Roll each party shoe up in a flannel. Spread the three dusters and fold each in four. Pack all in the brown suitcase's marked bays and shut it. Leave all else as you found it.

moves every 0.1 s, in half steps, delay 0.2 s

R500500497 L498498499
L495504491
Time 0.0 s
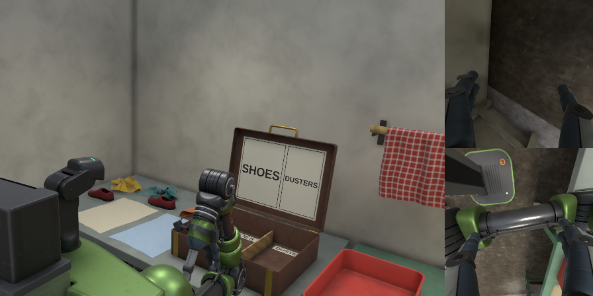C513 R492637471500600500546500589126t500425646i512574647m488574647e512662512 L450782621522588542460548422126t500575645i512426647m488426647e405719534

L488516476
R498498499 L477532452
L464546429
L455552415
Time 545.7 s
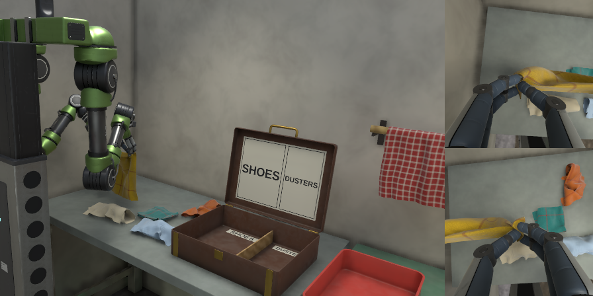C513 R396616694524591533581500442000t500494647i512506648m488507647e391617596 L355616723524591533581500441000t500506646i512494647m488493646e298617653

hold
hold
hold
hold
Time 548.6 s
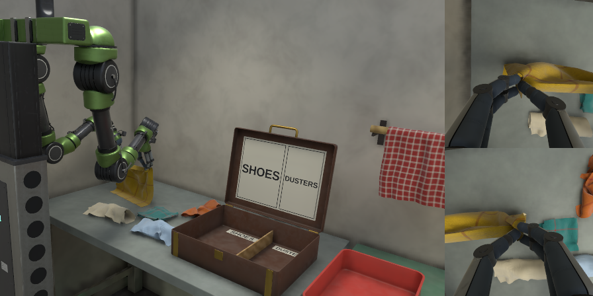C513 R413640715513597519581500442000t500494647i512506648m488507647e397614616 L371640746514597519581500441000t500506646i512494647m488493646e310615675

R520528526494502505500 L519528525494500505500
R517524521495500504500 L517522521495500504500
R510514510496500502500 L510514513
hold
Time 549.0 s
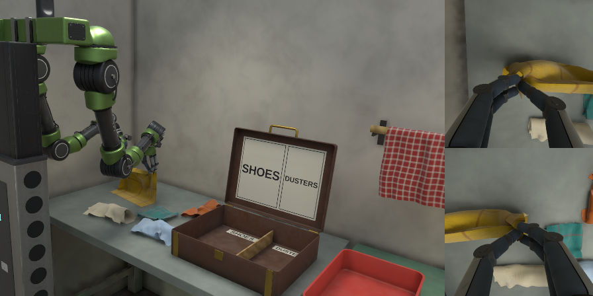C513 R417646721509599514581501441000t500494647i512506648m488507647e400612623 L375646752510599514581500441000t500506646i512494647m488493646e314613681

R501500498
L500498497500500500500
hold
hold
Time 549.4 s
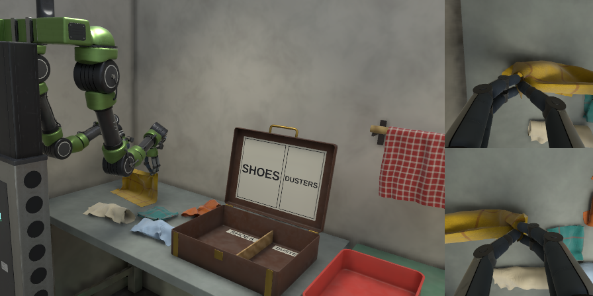C513 R418648723508599512581500441000t500494647i512506648m488507647e401611625 L376648754509599513581500441000t500506646i512494647m488494646e315613683

L498498499
hold
R500498500
hold
hold
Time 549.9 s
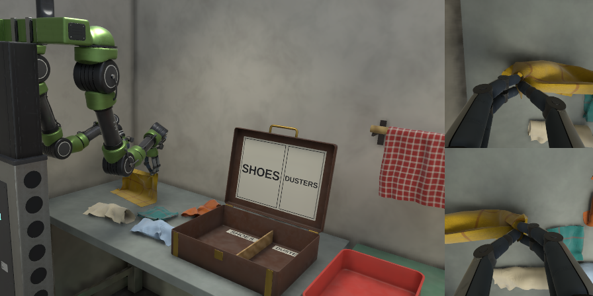C513 R418648723508599512581500441000t500494647i512506648m488507647e401611625 L376648753509599512581500441000t500506646i512494647m488494646e315613684

hold
R506508505 L507506508
R512516514 L513516515
R520526523 L522524524
R524530531 L525530530
R527534534 L527534536
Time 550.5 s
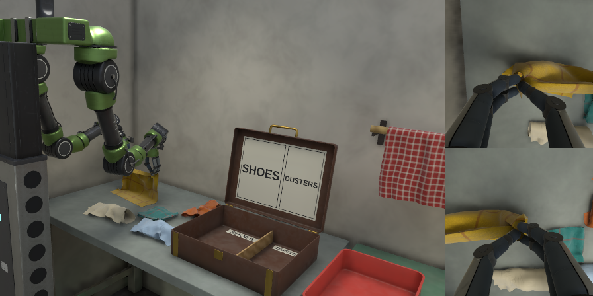C513 R419650724508599512581500441000t500494647i512506648m488507647e402611626 L377649755509599512581500441000t500506646i512494647m488494646e316612685

R528536539 L528538539500500500500
R531540542 L531540542
R533542543 L533542543
R534544544501500498500 L533542546
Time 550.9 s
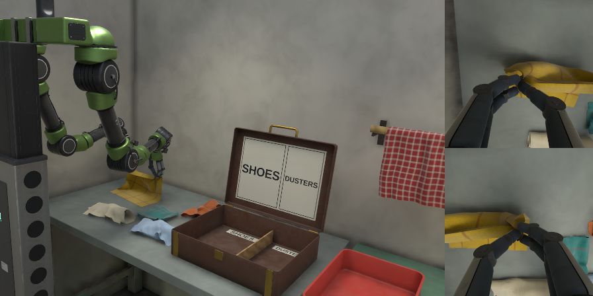C513 R424656730508599512581500441000t500494647i512506648m488507647e404608632 L382655761509599512581500441000t500506646i512494647m488494646e319610690

R534544544 L533544546503500500500
R534544544504500498500 L533544546505500496500
R534544544505500496500 L531544544506500495500
R533544543506500495500 L531542542506500495500
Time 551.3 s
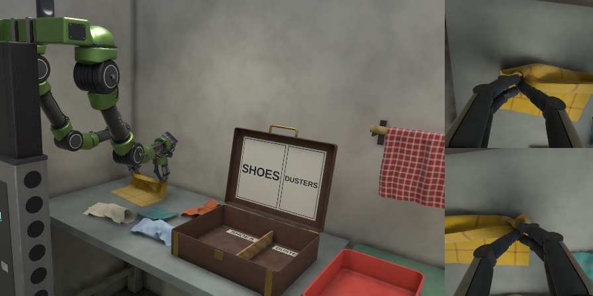C513 R430663738509599512581500441000t500494647i512506648m488507647e408603640 L388663769508599512581500441000t500506646i512494647m488494646e324605698

R531540542508500493500 L529540540508500493500
R527536536511500493500 L527536536509500495500
R526532532511500493500 L524532534511500493500
R522528527511500493500 L522528530511500493500
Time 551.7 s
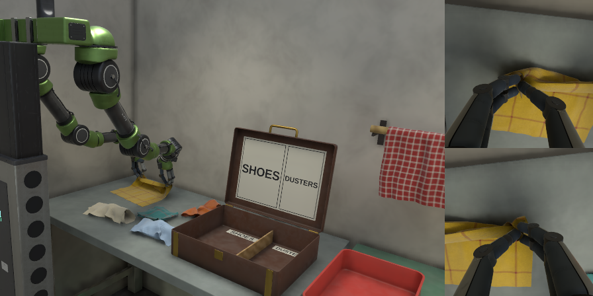C513 R436671747511598515581500442000t500494647i512506648m488507647e413596649 L393671777511598515581500441000t500506646i512494647m488494646e329599706

R519522525511500493500 L519522525511500493500
R512514514 L512514514
hold
L500498500
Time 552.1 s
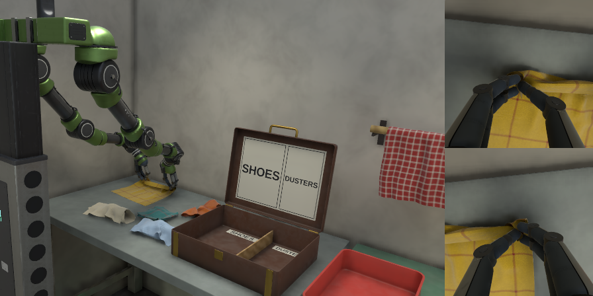C513 R440677753515597521581500442000t500494647i512506648m488507647e416589657 L398677783515597521581500441000t500506646i512494647m488494646e333594711

hold
hold
hold
hold
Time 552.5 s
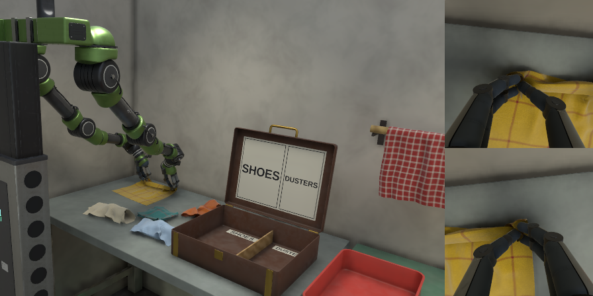C513 R441678754516596522581500442000t500494647i512506648m488507647e417586658 L399678784516596522581500441000t500506646i512494647m488494646e333593712

R499496494 L500498497
R498494493
hold
hold
hold
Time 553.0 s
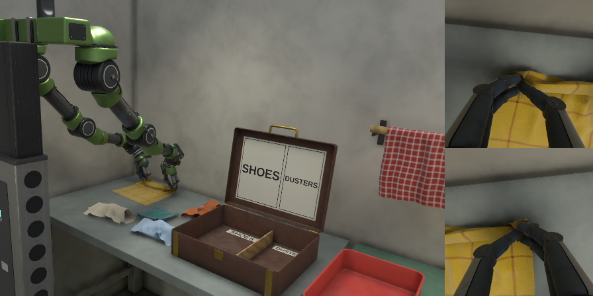C513 R441678754516596522581500442000t500494647i512506648m488507647e417587658 L399678784516596522581500441000t500506646i512494647m488494646e333593713

R499496494
hold
R501490496 L498490496
R500476497501500498500 L498476496501500498500
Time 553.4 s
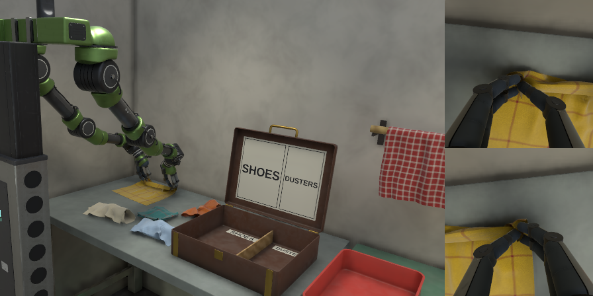C513 R440678753516596522581500442000t500494647i512506648m488507647e416588657 L399678784516596522581500441000t500506646i512494647m488494646e333593713

R500462497 L498462496
R499450494 L498452496
R499442494501500498500 L498444496501500498500
R499438494 L498438496
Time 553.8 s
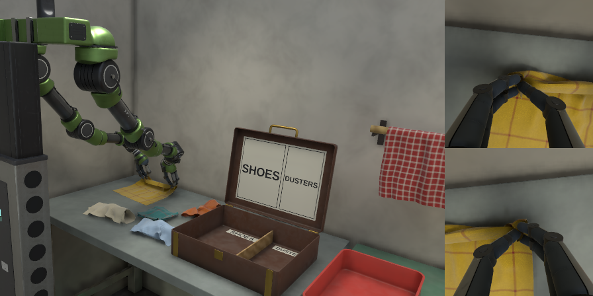C513 R441674753516596523581500442000t500494647i512506648m488507647e415590655 L399674784517596523581500441000t500506646i512494647m488494646e332595711

R500434497501500498500 L500434497504500498500
R498430499502500497500 L500430497
R498426499 L500426497504500498500
R498424496502500497500 L497422498
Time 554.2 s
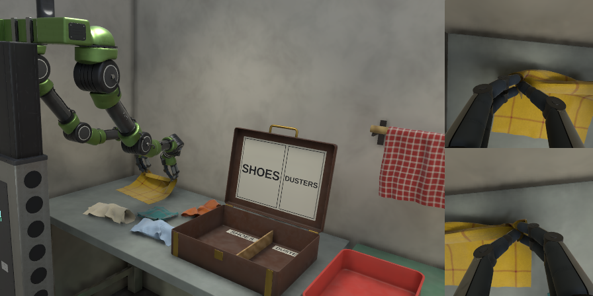C513 R441663753517596524581500442000t500494647i512506648m488507647e413595651 L398664784517596524581500441000t500506646i512494647m488494646e330598708

R500420497504500498500 L498422496502500497500
R500420497 L498420499504500498500
R500420497504500498500 L500420497504500498500
R498420496504500498500 L498420496504500498500
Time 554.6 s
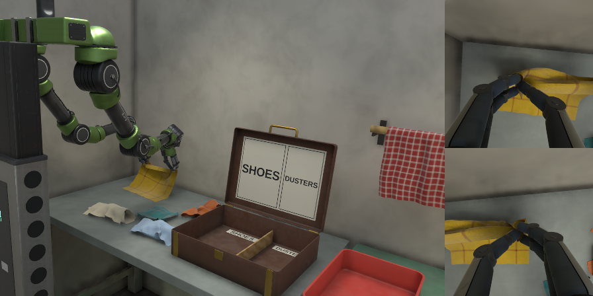C513 R440650753519595526581500442000t500494647i512506648m488507647e412597648 L398651784519595525581500441000t500506646i512494647m488494646e329600705

R498422496505500496500 L498420496505500496500
R498424496504500495500 L498422496505500496500
R498426496504500495500 L498426496505500496500
R498428496505500496500 L498430496505500496500
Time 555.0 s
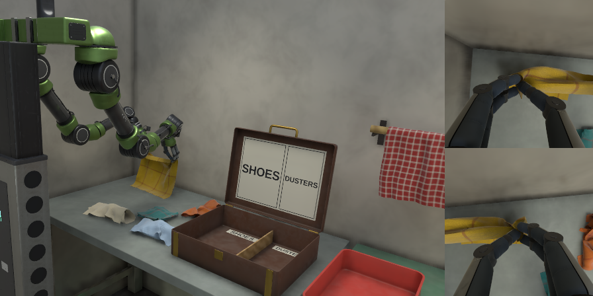C513 R440637753520594528581500442000t500494647i512506648m488507647e412597647 L398637784520594528581500441000t500506646i512494647m488494646e329600705

R498434496505500496500 L498434496505500496500
R498438496505502496500 L498438496505500496500
R498444496505502496500 L498444496505500496500
R500450497505500496500 L498450496
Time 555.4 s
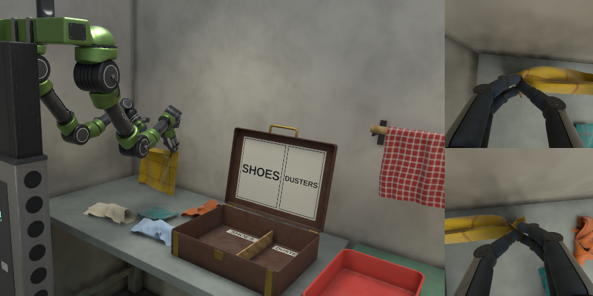C513 R440625753522593531581500442000t500494647i512506648m488507647e412597648 L398625783522592531581500441000t500506646i512494647m488493646e329600705

R500464497 L500462497502500497500
R500480497
hold
R500496497
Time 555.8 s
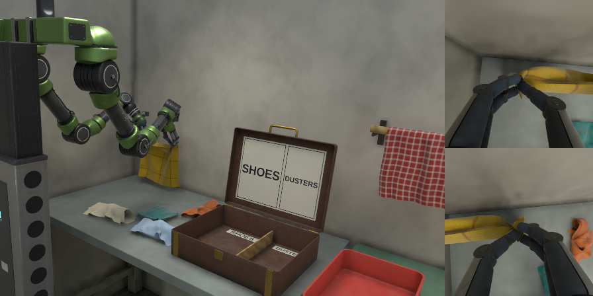C513 R440617753524591533581500441000t500494647i512506648m488507647e412597648 L398617783524591533581500441000t500506646i512494647m488493646e329599706

R498502493 L495502494
R491510485499500502500 L490510487499500502500
R486518476496500502500 L484518478498500503500
R481524473495500504500 L481524473495500504500
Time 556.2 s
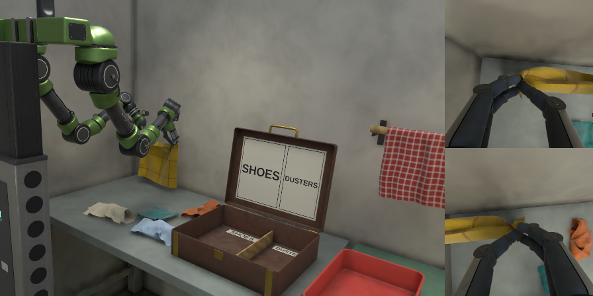C513 R440617753524591533581500441000t500494647i512506648m488507647e412597649 L398617783524591533581500441000t500506646i512494647m488493646e329599706

R480526470495500504500 L479528468495500504500
R478530466495500504500 L477530467494500505500
R475534463494500505500 L475532463494500505500
R474536462494500505500 L474534462494500505500
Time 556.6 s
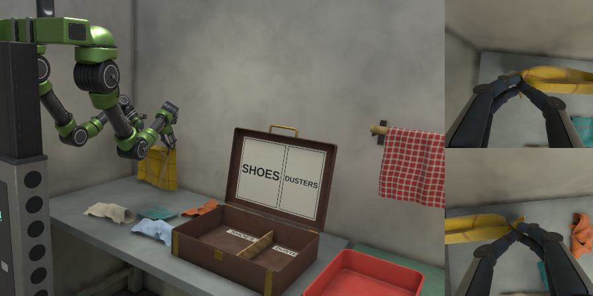C513 R437621748522593530581500442000t500494647i512506648m488507647e410599646 L395622779523593530581500441000t500506646i512494647m488493646e327602703

R472536458494500505500 L471536460494500505500
R470538457494500505500 L470540457494500505500
R469540456491500505500 L469542456492500507500
R469544456491500505500 L469542456492500507500
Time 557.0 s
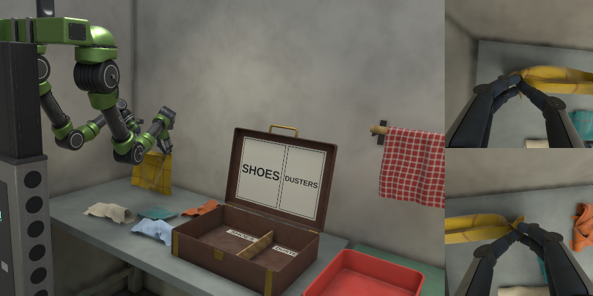C513 R432628742519594527581500442000t500494647i512506648m488507647e408603640 L390628772520594527581500441000t500506646i512494647m488494646e324605698

R469546456491500505500 L469544456492500507500
R467548454492500507500 L467548454489500507500
R468550453489500507500 L468550453489500507500
R467550452489500507500 L467550452489500507500
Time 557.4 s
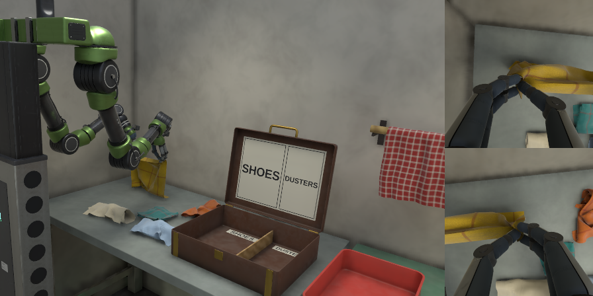C513 R427636734516596522581500442000t500494647i512506648m488507647e405607634 L385636765516596522581500441000t500506646i512494647m488494646e320609692

R467550452489500507500 L467550452491500508500
R467552452491500508500 L465550453491500508500
R467552452491500508500 L467552452489500507500
R467554452492500507500 L467554452491500505500
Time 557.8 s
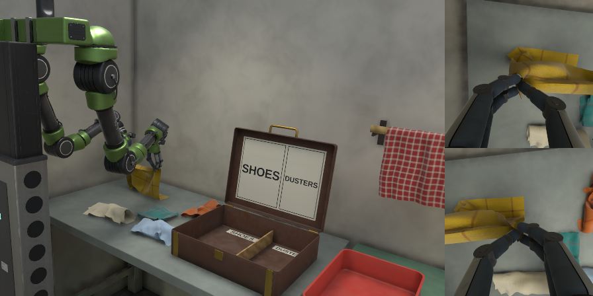C513 R421645726512598516581499442000t500494647i512506648m488507647e402610628 L379645757512598516581500441000t500506646i512494647m488494646e317612686

R467554452491500505500 L468554453491500505500
R467552454491500505500 L467554454494500505500
R467552454 L467554454494500505500
R467554454494500505500 L467552454494500505500
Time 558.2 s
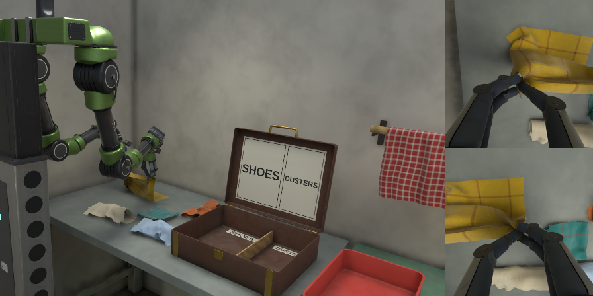C513 R415654718508599511581500442000t500494647i512506648m488507647e399613621 L373654748508599511581500441000t500506646i512494647m488494646e313614679

R469552456494500505500 L469552456494500505500
R469552456494500505500 L469550456494500505500
R470548457495500504500 L470550457495500504500
R470548457495500504500 L470546457495500504500
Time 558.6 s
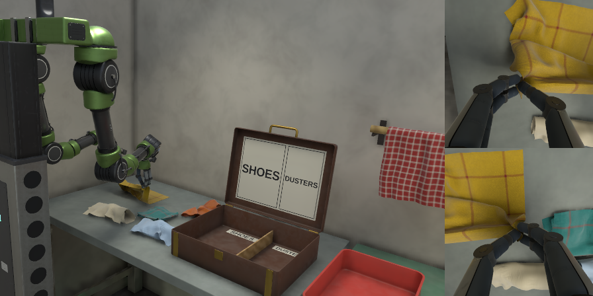C513 R409663710505600506581500442000t500494647i512506648m488507647e397615614 L367664741505600507581500441000t500506646i512494647m488494646e309616673

R472544458495500504500 L471544460496500505500
R472542461 L472542461496500505500
R474540462498500503500 L474540462
R475538463498500503500 L475538463496500502500
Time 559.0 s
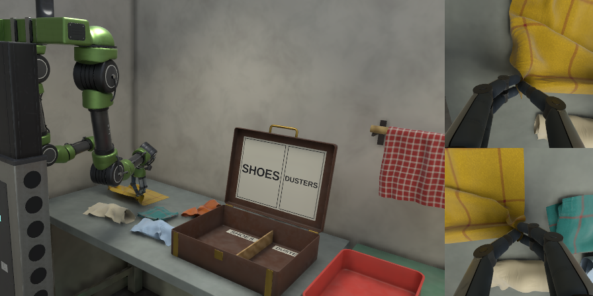C513 R404672703503600503581499442000t500494647i512506648m488507647e394616608 L362672734503600504581500441000t500506646i512494647m488494646e305617667

R477534464498500503500 L474534465
R477532467496500502500 L477532467496500502500
R478530470 L478530470
R481526473 L481526473498500503500
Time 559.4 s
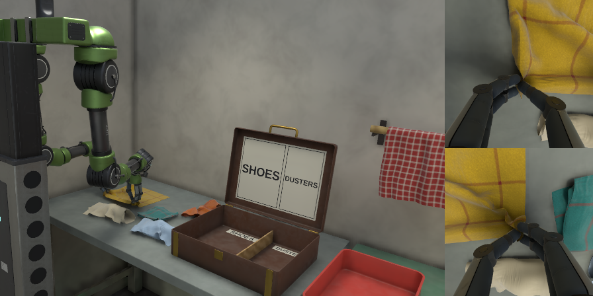C513 R400678697501600502581500442000t500494647i512506648m488507647e393617603 L358679728502600502581500442000t500506646i512494647m488494646e303617662

R484520478499500502500 L484520478
hold
hold
hold
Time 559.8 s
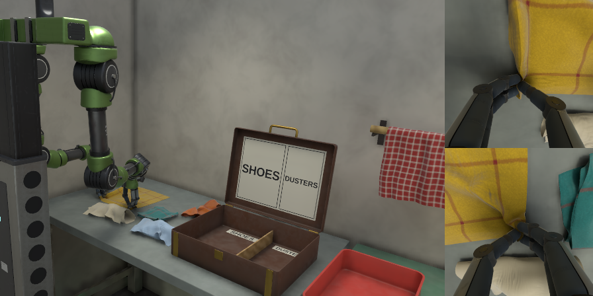C513 R397683693501600500581500442000t500495647i512506648m488507647e392617599 L355683723500600500581500442000t500506646i512494647m488494646e301617658

hold
hold
hold
R500500500
hold
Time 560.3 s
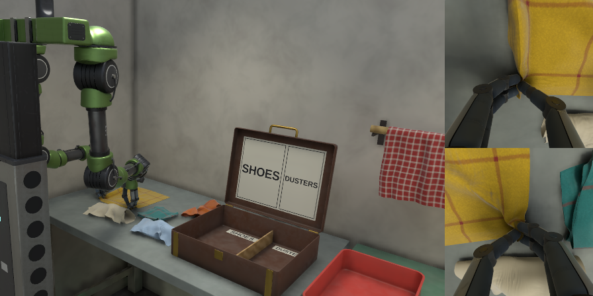C513 R397683693500600500581500442000t500495647i512506648m488507647e392617599 L355683723500600500581500441000t500506646i512494647m488494646e300617657

hold
R500500500
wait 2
R500506497 L500504497
R500512497 L500510497
hold
R500506500
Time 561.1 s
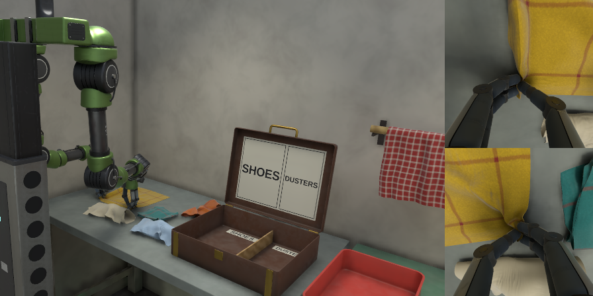C513 R397683693500600500581500442000t500495647i512506648m488507647e392617599 L355684723500600500581500441000t500506646i512494647m488494646e300617657

Rt500516492
hold
hold
R501504496t500513493i500490495m500490495 L497500500t500488494i500508496m500508496
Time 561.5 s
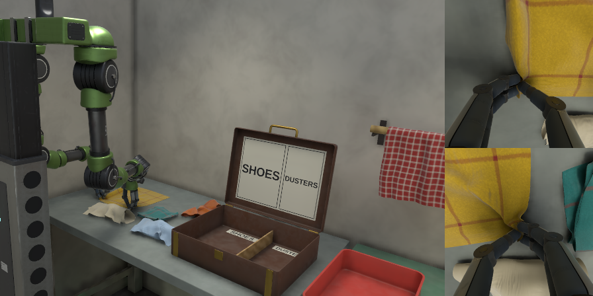C513 R397684693500600500581500442000t500495646i512506648m488507647e392617599 L355685723500600500581500441000t500506646i512494647m488494646e300617658

R504504495t500500497i500501498m500501498 L496500502t500501498i500497499m500497499
R505504494t500485499i500514499m500514499 L495500504t500515500i500485500m500486500
R506504492t500480500i500519500m500518500 L492500504t500520500i500482500m500482500
R506500492t500478500i500519500m500518500 L492500504t500520501i500483501m500483501
R506500492t500482500i500511500m500510500 L493500502t500514500i500491500m500491500
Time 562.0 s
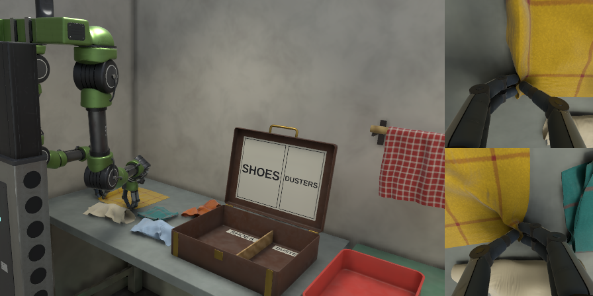C513 R397685693500600500581500442005t500489645i512511646m488512646e392617599 L354685724500600500581500441008t500512645i512488646m488488646e301617658

R505500494t500487500i500504500m500504500 L493500502t500508499m500496500
R506500495t500492500 L493500502t500505500m500499500
R506500495t500496500 L493500502
R506500495t500499500 L493500502t500501500
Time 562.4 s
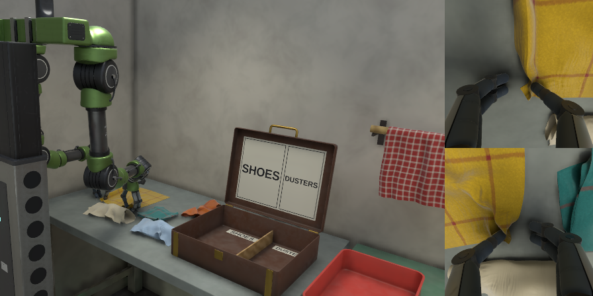C513 R398685692500600500581500442040t500469645i512525647m488525646e392617598 L353685724500600500581500442037t500529645i512475646m488475646e301617658

R505500494t500502500 L492502504t500499500
R506502492t500504500 L492504504t500498500
Rt500505500 L495504504t500497500
Rt500505501 Lt500496500
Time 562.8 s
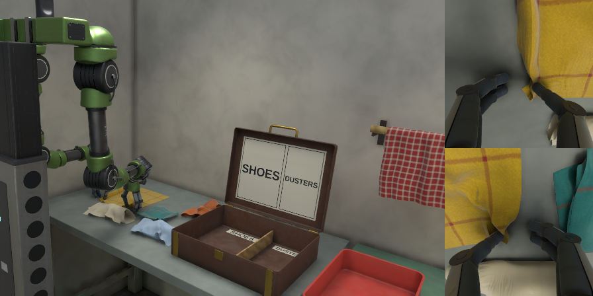C513 R400685691500600500581500442041t500467645i512525647m488526646e392617598 L352685725500600500581500441039t500531645i512475646m488475646e301617658

Rt500505501
Rt500504501 Lt500496501
Rt500504500
Lt500497501
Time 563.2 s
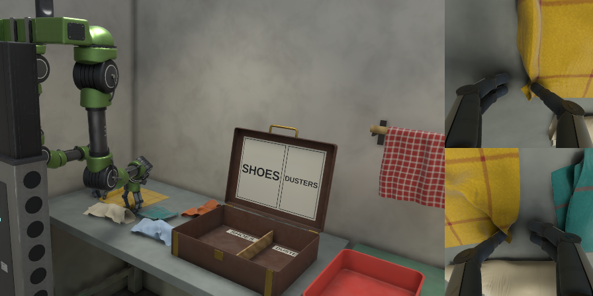C513 R400685691500600500581500442036t500472646i512525647m488526646e392617598 L351685725501600500581499441036t500528645i512475646m488475646e301617658

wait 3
R500500497495502494500 L498502499505500506500
R497498498488502486500 L500498497511500516500
R496496499483500479500 L501496496516500525500
R496496499480500474500 L501498496519500527500
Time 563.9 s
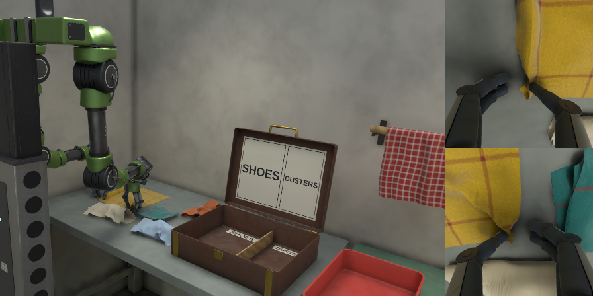C513 R400685690501600500581499441034t500475645i512525647m488526646e392617598 L352685726500600500581500441033t500525646i512475646m488475646e301617658

R500498497479500471500 L497500498521500529500t500501500
R503498492479500471500t500499500 L492500501521500529500
R507500488483500477500 L488500503517500523500t500502500
R511500483 L482500507
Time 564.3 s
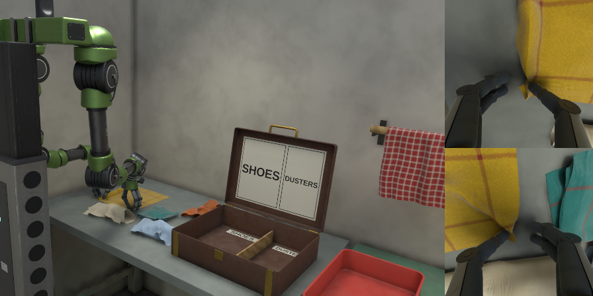C513 R400684690514598489580483442033t500476645i512525647m488526646e392617602 L352684726486599510580517442032t500524645i512475646m488475646e300617657

R513500480t500500501 L478502508t500501500
R517500478 L475500509502498504500t500499500
R517500478t500503500 L475500509t500496500
R517498478 L474498510t500493500
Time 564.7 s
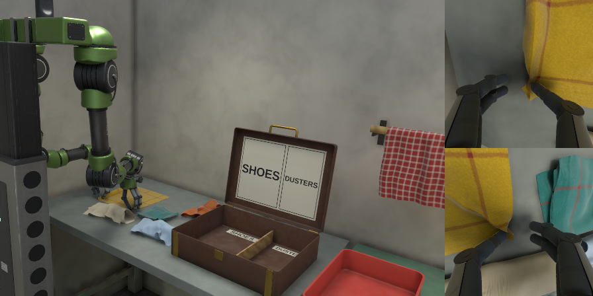C513 R401683689523596483578472444037t500471646i512525647m488526646e392617603 L350683727477596517578528444038t500530646i512475646m488475646e300617657

R517498478t500506499 L476498512
R516496479 L477496510t500493499
R513494483500500497500t500501500 L481494508
R513496483 L481496508t500501500
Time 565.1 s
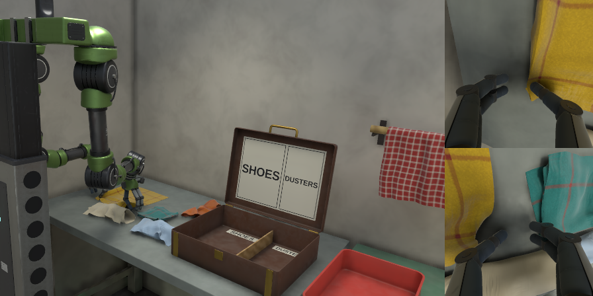C513 R404683685523596482577471444035t500473646i512525647m488526646e391617600 L346683729476596517578529444034t500526646i512475646m488475646e299617656

R511498486t500499500 L485498506
R507500491
hold
hold
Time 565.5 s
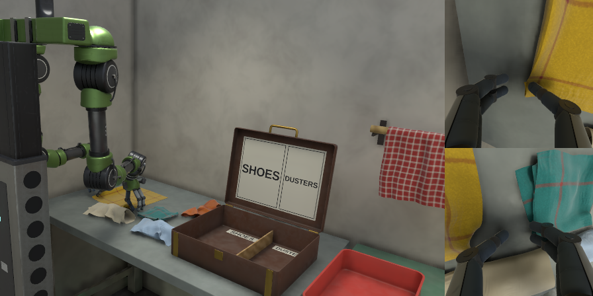C513 R407682683524595482577470444034t500475646i512525647m488526646e391617598 L342682730476596517578530444033t500525645i512475646m488475646e299617656

hold
R498490499 L498484499
R498478499 L500468500
R498462499 L508448503501500498500
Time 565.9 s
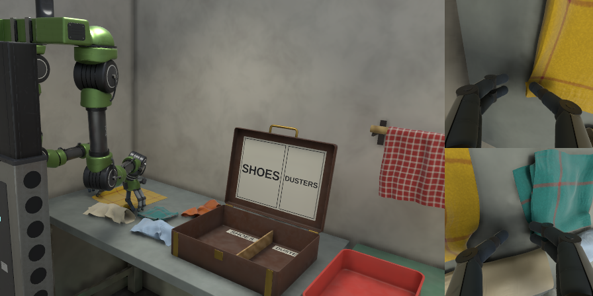C513 R407682682524595482577470444034t500474646i512525647m488526646e391617598 L342682731476595517578530444034t500526646i512475646m488475646e299617656

R494452501502500501500 L519438507501500496500
R488450509504500501500 L538444517501502493500
R479456517508500503500 L554456524500502490500
R472466526509500505500 L566468529500502487500
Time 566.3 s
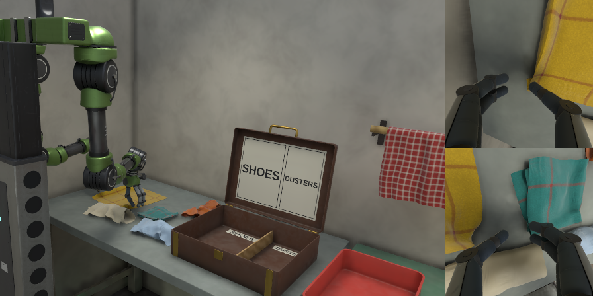C513 R407676683524596483577470444034t500474646i512525647m488526646e391617597 L344673732477596518578529445034t500526646i512475646m488475646e300617656

R466476532512498504500 L571474532501502486500
R462482536514498505500 L571476532502502484500
R459484537514498505500 L571478532502502484500
R459482537514500505500 L572476531501502486500
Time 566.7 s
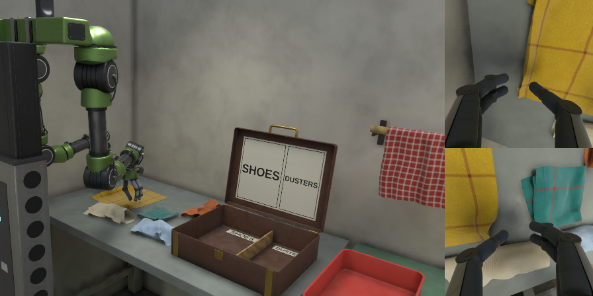C513 R402670687522597488578475443034t500474646i512525647m488526646e391617598 L356668737484597518579523443034t500526646i512475646m488475646e304617663

R460484535514498505500 L571476532501502486500
R460484535514498505500 L574476532501502486500
R460484535514498505500 L571478532502502484500
R460484535515500507500 L572476531502502484500
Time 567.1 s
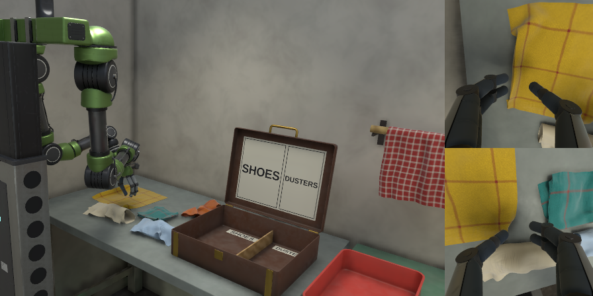C513 R395667694519598496579482442034t500474646i512525647m488526646e391617600 L368664743493598519580517443034t500526646i512475646m488475646e309616670

R460484535515500507500 L571476532502502484500
R460484535516498505500 L572476531499502484500
R460484535515498504500 L571476532499500484500
R460484535514498505500 L571476532501500486500
